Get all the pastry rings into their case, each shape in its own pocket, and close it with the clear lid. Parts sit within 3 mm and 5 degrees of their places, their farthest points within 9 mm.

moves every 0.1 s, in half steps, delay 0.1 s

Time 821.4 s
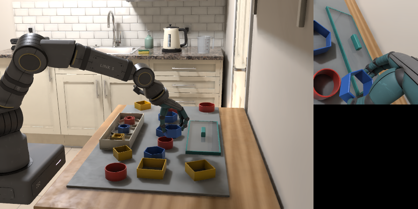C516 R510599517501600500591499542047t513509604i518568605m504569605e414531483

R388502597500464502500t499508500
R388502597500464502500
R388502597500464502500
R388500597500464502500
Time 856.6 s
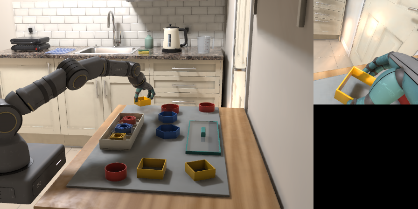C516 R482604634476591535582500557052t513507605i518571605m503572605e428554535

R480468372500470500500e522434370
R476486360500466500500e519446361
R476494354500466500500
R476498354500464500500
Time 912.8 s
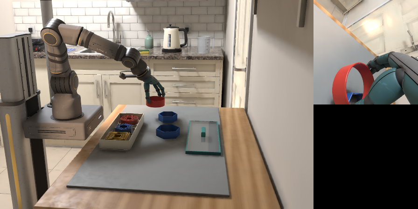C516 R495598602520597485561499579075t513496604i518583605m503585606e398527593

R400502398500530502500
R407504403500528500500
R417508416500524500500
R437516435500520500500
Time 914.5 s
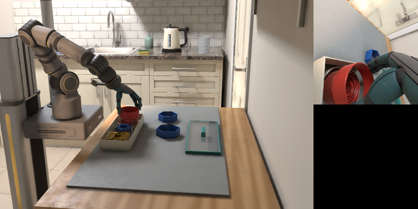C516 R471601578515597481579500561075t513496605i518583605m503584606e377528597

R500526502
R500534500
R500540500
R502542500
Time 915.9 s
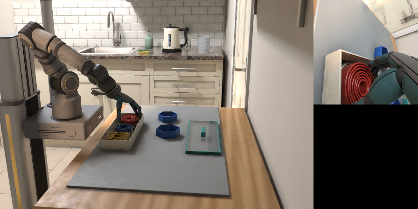C516 R470611578516596479579500561077t513495604i518584604m503584606e378530593

Rt500498500i500502500m500503500
Rt500498500i500502500m500503500
R502496500t500496499i500505499
R502492500m500502499
R502484500i500502500
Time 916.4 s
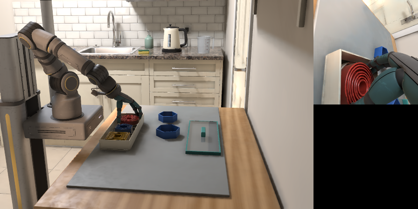C516 R471610578517596479579500561080t512491604i518589604m503588606e378530593

R502476500m500502500
R502468500m500501500
R500462500
R502468500
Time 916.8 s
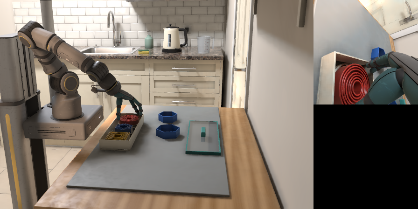C516 R471606578517596478579500561080t512490603i518590604m503589605e377529595

hold
hold
hold
hold
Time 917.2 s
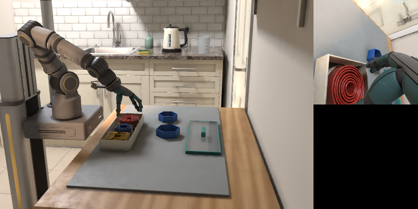C516 R471604578517596479579500561080t513490603i518590604m503589605e377528596

R523496509504502503500t500502501i500497501m500497500
R549492518507506507500
R585492532513510510500m500498500
R612494540518514512500
R633496550520514514500
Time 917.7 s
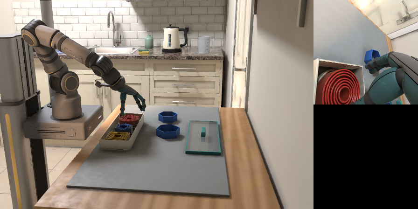C516 R476603580513597481580500560080t513491604i518587605m503587605e382527595

R642498553522516513500
R638500553522514513500
R627502549520514512500
R604508539515512510500
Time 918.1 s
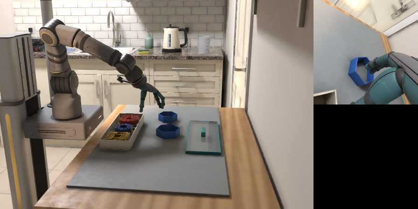C516 R495603588505600492585500553080t513492604i518587605m503587605e402528592

R578514530513510506500
R549514518
R525508509
hold
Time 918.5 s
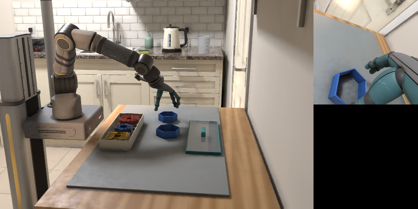C516 R509604593500600499587500549080t513492604i518587605m503587605e414532589

hold
hold
R500512500
R500524500
R500536500
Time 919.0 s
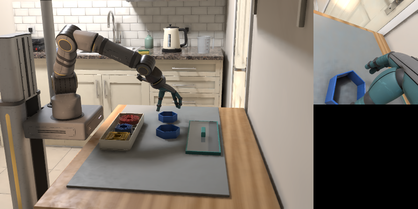C516 R510605594500600500588500548080t513492604i518587605m503587605e415533589

R502538500
R502532500
R500524498
R500516500
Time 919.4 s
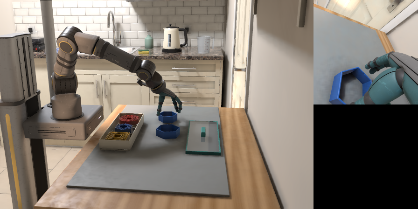C516 R510610594500600500588500548080t513492604i518587605m503587605e417534588

hold
hold
hold
hold
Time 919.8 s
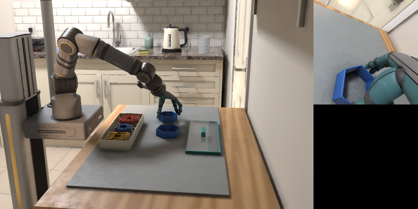C516 R510612594500600500588500548080t513492604i518587605m503587605e417535587

Rt500506500i500494500m500495500
hold
Rt500506500i500495500m500495500
Rt500505500i500495500m500495500
Rm500495500
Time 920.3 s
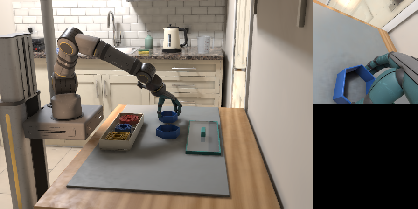C516 R510612594500600500588500548070t513498604i518581605m503582605e417535587

Rt500505501m500499500
Rt500509501i500495501m500499500
Rt500510501
R500488498i500494501m500498500
R500466498m500497500
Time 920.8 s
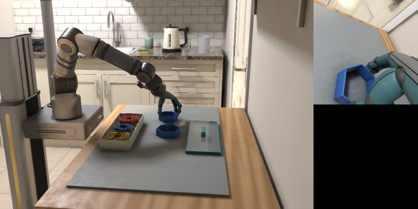C516 R510612594500600500588500548065t512501605i518579606m503580605e417535587

R493442491500498500500
R479422480500492500500
R457424459500486500500
R434444438500480500500
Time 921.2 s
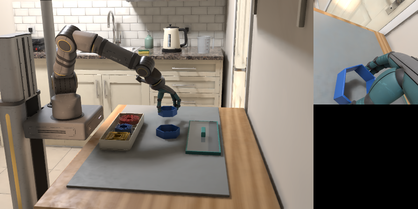C516 R508602591500600500586500551065t513501605i518579606m503579605e413532589

R413468418500476500500
R404486407500474500500
R397494404500472502500
R397498404500472502500
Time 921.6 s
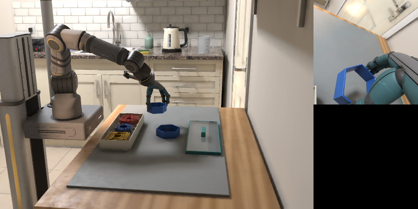C516 R496599580501600500580500560065t513501605i518579606m503579605e406532587

R397500404500472502500
R397500404500472500500
R402502408500474500500
R409506415500476500500
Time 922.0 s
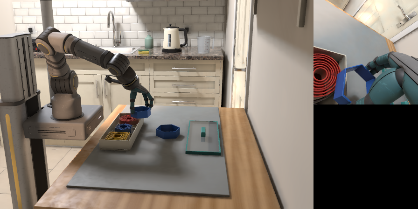C516 R479598564501600500569500572065t513501605i518579606m503579605e397535582

R425512429500480502500
R443520447500484502500
R465520466500490502500
R482514482
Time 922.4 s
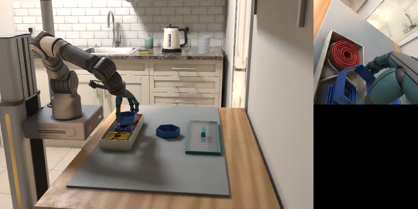C516 R469600555501600500562500578065t513501605i518579606m503579605e394538579

R493508493
hold
hold
hold
R502502500502500502500
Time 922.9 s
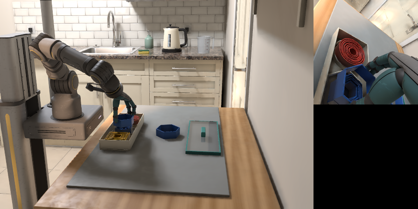C516 R468602554500600500561500579065t513501605i518579606m503579605e393539578

R502504498502500504500
R502512498t502508500i499494500
R502520498
R500526498
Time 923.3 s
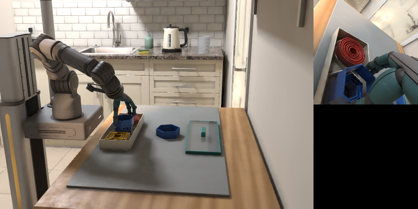C516 R468603553499600501561500579065t514501605i517578605m503579605e394540577

R500528500
R500520502
R503512506t499508501m500498500
R503502506
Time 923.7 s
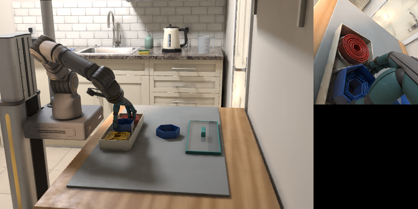C516 R468606553499600501561500579065t514501604i517578605m503579605e394541576

hold
R500500502
R500506498
R500516498e497512490
